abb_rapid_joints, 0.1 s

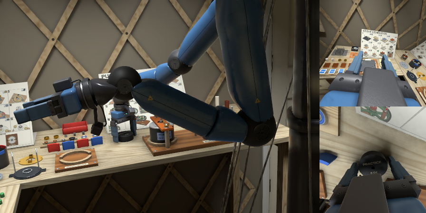R joints 11 37 39 0 -76 15, 615 -322 15, 0 0 -100, -45 -90 0, 92. L joints 25 -17 137 0 -42 0, 482 402 344, 89 41 -20, 42 -91 0, 56. Torso joints 796. Base. Camera -42 980 531, 33 -91 -26, -94 -33 -7
T_ROB_R: MoveAbsJ [11.2,36.7,39.3,0.0,-76.1,15.2], vmax, fine, tool0;
T_ROB_R: g_MoveTo 92.2;
T_ROB_L: MoveAbsJ [25.0,-16.7,136.9,0.0,-41.7,-0.2], vmax, fine, tool0;
T_ROB_L: g_MoveTo 56.0;
Set_torso [795.7];
Set_base [0.0,0.0,0.0];

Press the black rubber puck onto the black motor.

T_ROB_R: g_MoveTo 52.2;
Set_base [-0.1,-0.1,0.0];
